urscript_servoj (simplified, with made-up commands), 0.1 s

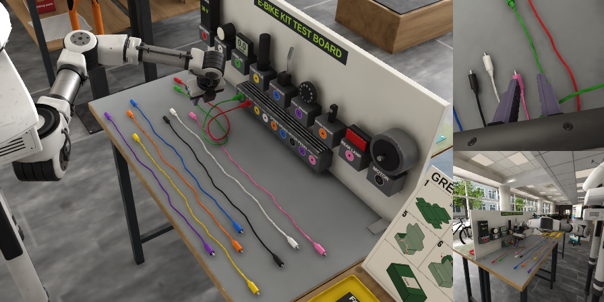R joints -58 102 99 95 -76 -95 -120, 780 212 71, 6 49 -87, 99 -11 0, 25. Torso joints 608. Base. Camera 141 -952 1036, 40 63 -67, 84 -54 0
servoj([-1.0124, 1.7810, 1.7238, 1.6638, -1.3177, -1.6580, -2.0955])
rq_move(198)
set_torso([0.608])
set_base([0.000, 0.000, 0.0000])

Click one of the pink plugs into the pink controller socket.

servoj([-1.0324, 1.7665, 1.7447, 1.6964, -1.3239, -1.6794, -2.1933])
set_torso([0.607])
set_base([0.000, 0.000, -0.0001])
